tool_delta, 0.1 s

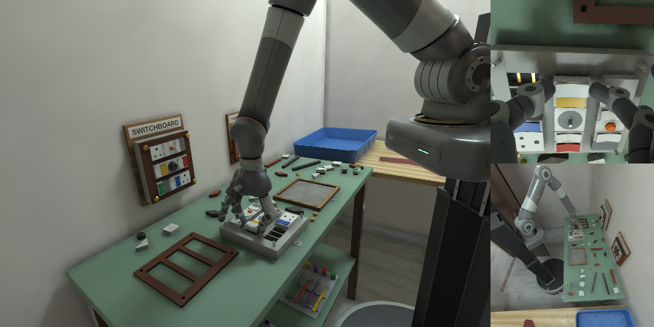R -9 406 641, -4 100 3, -79 -5 62, 39, tips 0 -32 176, 30 96 176, 0 30 178, -30 95 176. Base. Camera 1291, -2 33 94, 100 8 0

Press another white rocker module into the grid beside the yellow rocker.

R500500506500500500485t500513497i500500500m500481495r500500500
